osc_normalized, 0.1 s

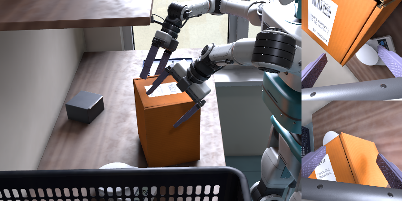R 507 -232 249, 51 35 -79, -41 -70 -58, 126. L 497 -20 253, 54 -30 -78, -50 64 -59, 126. Base. Camera 693 1160 1045, -11 -84 -54, -98 17 -6

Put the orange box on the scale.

[0.000, 0.000, 0.000, 0.000, 0.000, 0.000, -0.97, -0.001, -0.002, -0.004, 0.008, 0.001, -0.009, -0.97, 0.000, 0.000, 0.000]
